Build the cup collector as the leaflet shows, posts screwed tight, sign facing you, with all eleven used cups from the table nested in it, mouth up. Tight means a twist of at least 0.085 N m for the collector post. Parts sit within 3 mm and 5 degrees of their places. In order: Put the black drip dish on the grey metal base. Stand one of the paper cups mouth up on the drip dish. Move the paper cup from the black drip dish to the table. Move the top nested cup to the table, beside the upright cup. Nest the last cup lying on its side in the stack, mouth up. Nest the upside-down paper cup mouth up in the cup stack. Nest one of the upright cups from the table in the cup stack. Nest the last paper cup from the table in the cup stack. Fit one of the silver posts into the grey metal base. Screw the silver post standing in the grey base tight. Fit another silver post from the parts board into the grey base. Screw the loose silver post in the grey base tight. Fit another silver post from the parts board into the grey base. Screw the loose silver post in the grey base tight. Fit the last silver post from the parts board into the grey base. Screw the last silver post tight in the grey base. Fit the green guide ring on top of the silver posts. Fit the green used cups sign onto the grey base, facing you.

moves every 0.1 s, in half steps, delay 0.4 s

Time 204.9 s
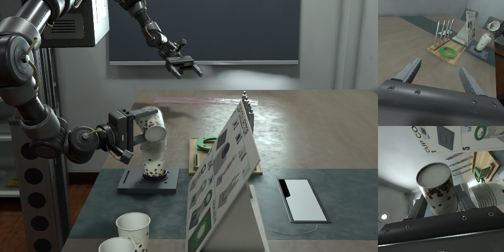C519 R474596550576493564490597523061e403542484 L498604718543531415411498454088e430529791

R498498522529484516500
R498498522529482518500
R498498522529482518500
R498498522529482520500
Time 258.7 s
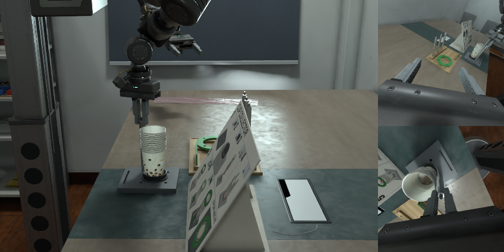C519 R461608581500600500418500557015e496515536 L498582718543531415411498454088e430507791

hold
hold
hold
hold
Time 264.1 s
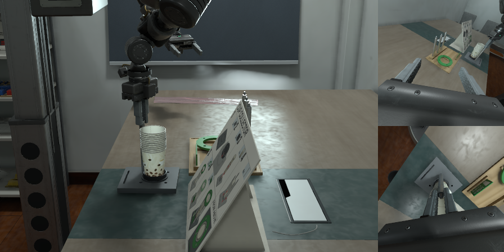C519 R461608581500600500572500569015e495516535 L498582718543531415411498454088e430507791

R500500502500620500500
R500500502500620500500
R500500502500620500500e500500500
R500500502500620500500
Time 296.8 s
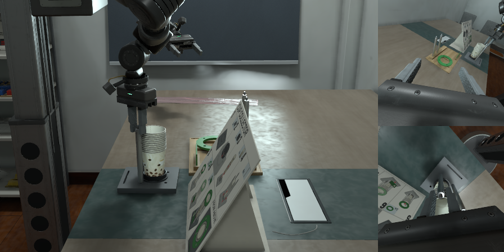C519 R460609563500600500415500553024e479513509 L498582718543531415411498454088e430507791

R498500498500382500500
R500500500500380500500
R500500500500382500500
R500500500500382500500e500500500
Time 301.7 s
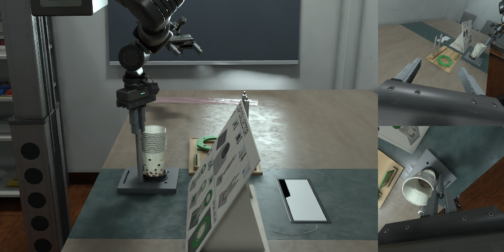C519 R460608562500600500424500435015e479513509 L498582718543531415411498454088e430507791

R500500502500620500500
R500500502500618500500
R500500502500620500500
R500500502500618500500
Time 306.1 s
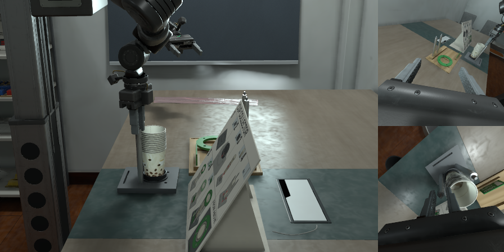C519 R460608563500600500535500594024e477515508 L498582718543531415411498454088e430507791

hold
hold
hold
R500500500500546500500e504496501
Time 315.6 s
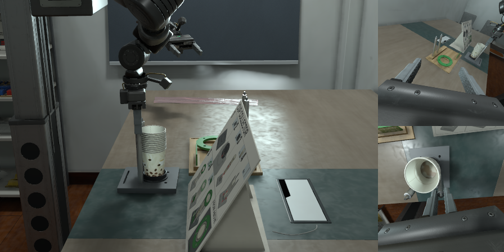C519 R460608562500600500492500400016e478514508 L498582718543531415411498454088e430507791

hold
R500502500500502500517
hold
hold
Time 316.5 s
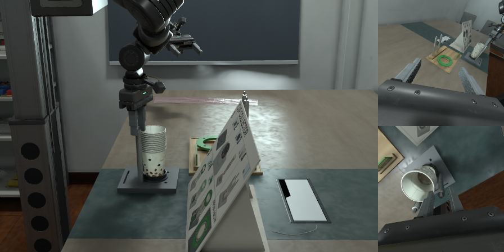C519 R460609563500600500461500408032e478514508 L498582718543531415411498454088e430507791

R500482500500498500500
R502468500
R507452506500494500500e528462514
R514434513500490500500e540448523
R526426522500484500500e547438532
R540428533500480500500e551432539
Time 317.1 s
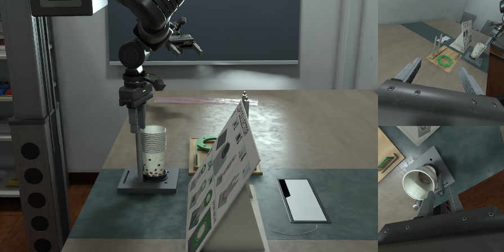C519 R460606562500600500461500408032e479513508 L498582718543531415411498454088e430507791

R556444544500478500500
R569464553500476502500
R579482561498476502500
R583492566500476500500
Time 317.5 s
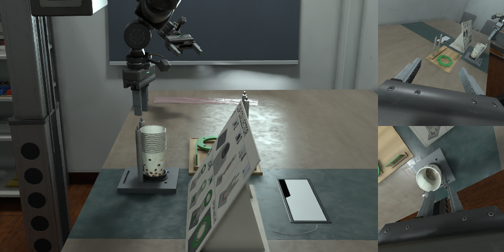C519 R464593566500600500469500405032e485503512 L498582718543531415411498454088e430507791

R588498569500476500500
R588500569500476500500
R586500569500476500500e530486561
R586500567500476498500
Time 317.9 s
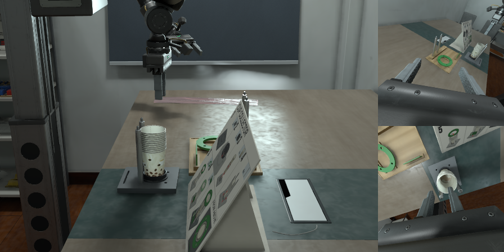C519 R478586577500600499485499401032e494494523 L498582718543531415411498454088e430507791

R586502567500476498500
R586506569502476498500
R586510569502476498500
R586514567500476500500
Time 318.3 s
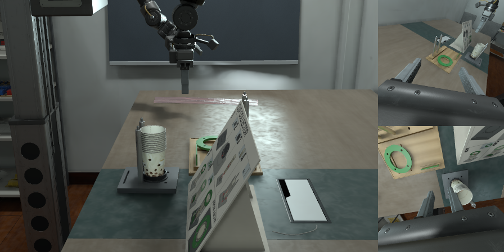C519 R496586591499600499502499400032e501491535 L498582718543531415411498454088e430507791

R584518566500476500500
R584522566500476498500
R583528564500476498500
R583534564500476498500
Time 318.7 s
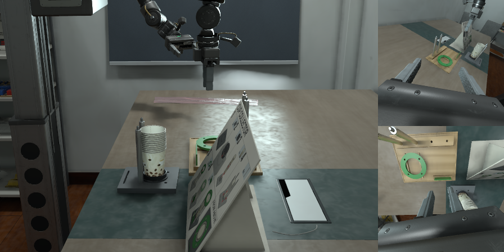C519 R513588604499600500519500402032e505491549 L498582718543531415411498454088e430507791

R577536561500478498500
R569534553500480498500
R553530541500484498500
R536522526500488498500
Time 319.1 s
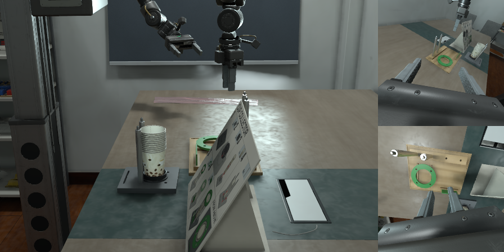C519 R530593618499600500536500407032e508494567 L498582718543531415411498454088e430507791

R520512512
R509506504
hold
hold
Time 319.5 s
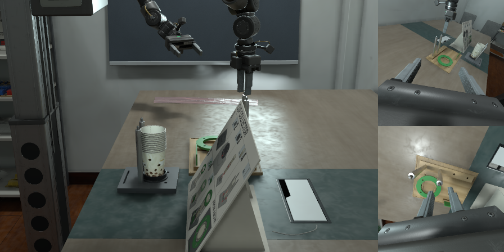C519 R543599628499600500548501412032e506499588 L498582719543531415411498454088e430507791

hold
R500502500
R500508500
R498516500
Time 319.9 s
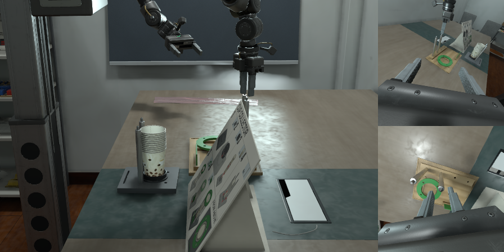C519 R545600629500600500549500413032e504501593 L498582718543531415411498454088e430507791

R498522500
R498526500
R500526500
R500520498
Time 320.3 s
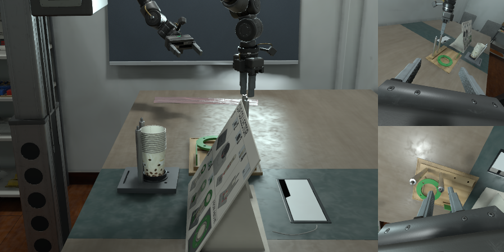C519 R545602629500600500549500413032e504503594 L498582718543531415411498454088e430507791

R498514498
hold
hold
R502500500500498500468
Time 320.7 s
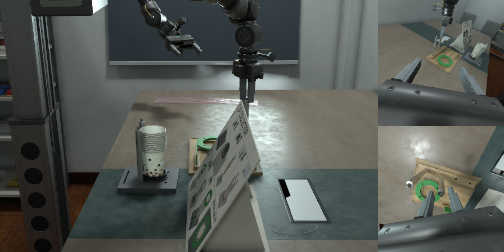C519 R545606629500600500549500413032e503506595 L498582718543531415411498454088e430507791

hold
R500500500
hold
hold
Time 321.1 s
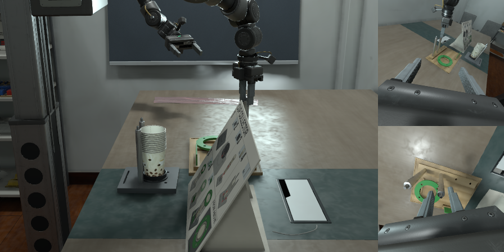C519 R544607629500600500549500413032e502507596 L498582718543531415411498454088e430507791

hold
R500494500
R500486500
R500472500
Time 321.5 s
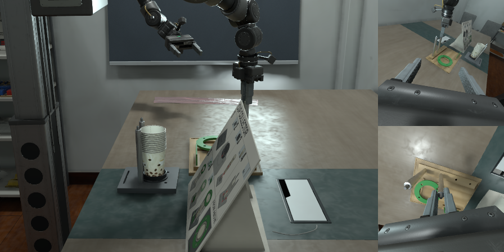C519 R545607629500600500550500413015e502507596 L498582718543531415411498454088e430507791

R498464500
R498458498
R498460498
R500468500
R500480500
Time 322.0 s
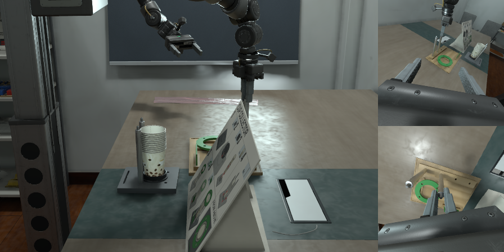C519 R545604629500600500550500413015e504503594 L498582718543531415411498454088e430507791

R500490500
R500496500
hold
hold
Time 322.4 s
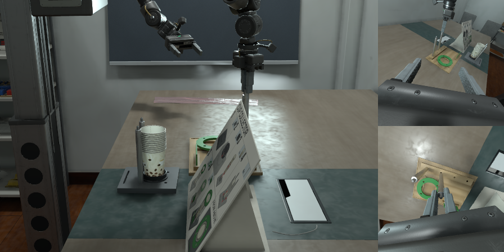C519 R545597629500600500550500413015e505499592 L498582718543531415411498454088e430507791

R488498500500498500500
R476496499500494500500
R456492493500488498500e513478458
R438490485500484500500
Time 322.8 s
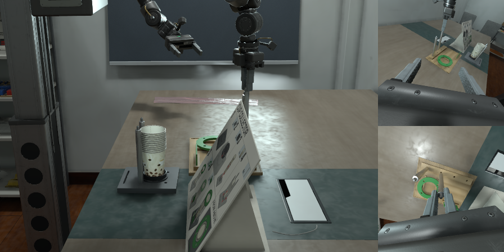C519 R545596629499600500550500413015e505498591 L498582718543531415411498454088e430507791

R422490470500480500500
R417490457500476502500
R418492442500474502500
R421492435500472502500
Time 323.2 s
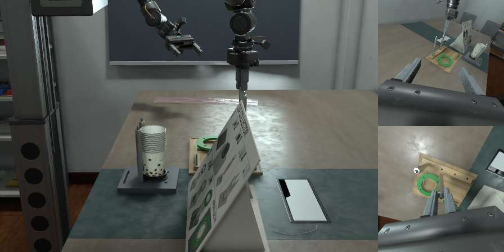C519 R537595628500600500556500417015e507495584 L498582719543531415411498454088e430507791

R423496429500472502500
R421500429500474502500
R421504429500474502500e492490431
R421506429500474502500
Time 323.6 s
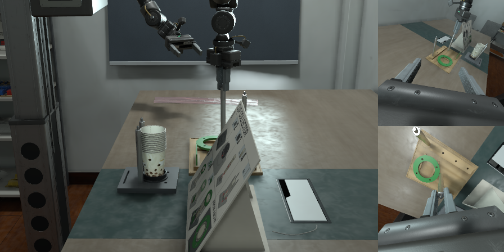C519 R522593619501600500568499427015e508492572 L498582718543531415411498454088e430507791

R423508429500474502500
R423512429500474500500
R422514431500474500500
R424516431500474502500
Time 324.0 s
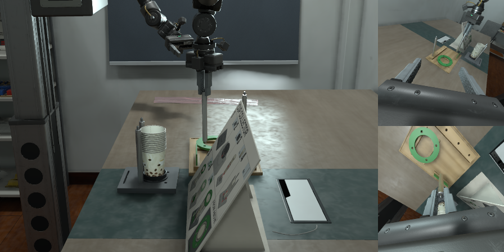C519 R506594605500600500581500441015e507490556 L498582718543531415411498454088e430507791

R429516437500476502500e474532439
R440514445500480502500e472536439
R455510460500484500500e476530458
R472506476500490500500
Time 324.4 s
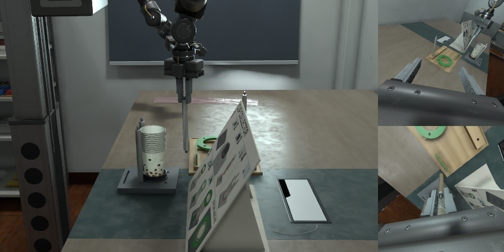C519 R491596591501600500590499457015e504492543 L498582718543531415411498454088e430507791

R486504489
hold
hold
hold
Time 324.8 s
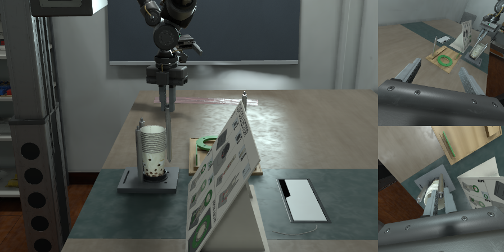C519 R480599581500600500595500469015e499498532 L498582718543531415411498454088e430507791

hold
R500508500
R502520500
R502528500
R500530500
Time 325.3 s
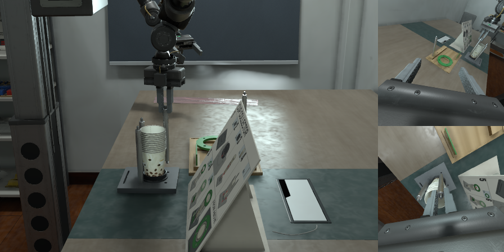C519 R479599580500600500595500470015e498499530 L498582718543531415411498454088e430507791

R500526500
R498520500
R500512500
R500506500
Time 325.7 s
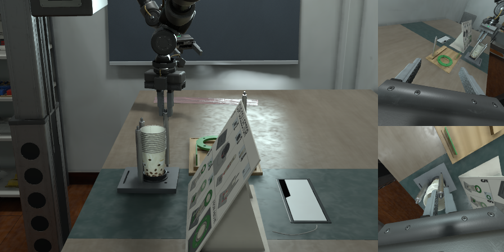C519 R479603580500600500595500470015e497503530 L498582718543531415411498454088e430507791

R500502500
hold
hold
hold
